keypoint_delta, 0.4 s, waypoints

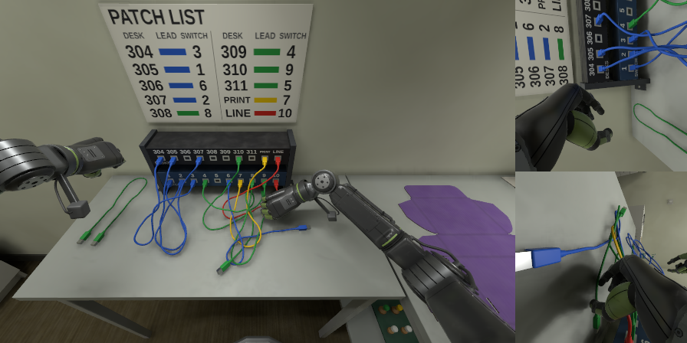R 39 536 409, -39 74 55, -76 7 -64, 15, tips 15 26 124, 15 69 126, 6 43 74, -10 40 66, -21 39 60. L -405 340 390, -55 71 44, -62 0 -78, 16, tips 15 -25 124, 15 -68 125, 6 -44 74, -10 -40 66, -22 -39 59. Base. Head 0 42. Camera 1351, 0 67 75, 100 0 0

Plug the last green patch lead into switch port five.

R506500489524501507525500522t500500500i500498500m500500500r500500500l500500500 L500500500503500504497500497t500500500i499500500m500500500r500500500l500500500 B500500500
